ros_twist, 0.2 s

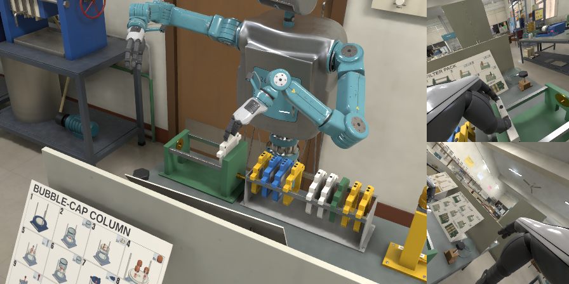R 560 -325 351, 42 23 -88, 77 42 48, 96, tips 15 -12 123, 21 106 124, 4 106 125. L 544 43 207, 8 -41 -91, -100 -4 -7, 24, tips 15 -20 124, 15 -74 125, 6 -45 63. Base. Camera 1632 666 961, -72 -45 -53, -55 84 2

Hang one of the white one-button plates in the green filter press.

right_twist: {linear: {x: 0.000, y: 0.000, z: 0.000}, angular: {x: 0.00, y: 0.00, z: 0.00}}
right_gripper: {position: 0.096}
right_thumb: {thumb_x: 0.000, thumb_y: 0.000, thumb_z: 0.000}
right_index: {index_x: 0.000, index_y: 0.000, index_z: 0.000}
right_middle: {middle_x: 0.000, middle_y: 0.000, middle_z: 0.000}
left_twist: {linear: {x: 0.003, y: 0.010, z: -0.109}, angular: {x: 0.00, y: 0.00, z: 0.00}}
left_gripper: {position: 0.009}
left_thumb: {thumb_x: 0.000, thumb_y: 0.000, thumb_z: 0.000}
left_index: {index_x: 0.000, index_y: 0.000, index_z: 0.000}
left_middle: {middle_x: 0.000, middle_y: 0.000, middle_z: 0.000}
cmd_vel: {linear: {x: 0.000, y: 0.000}, angular: {z: 0.00}}
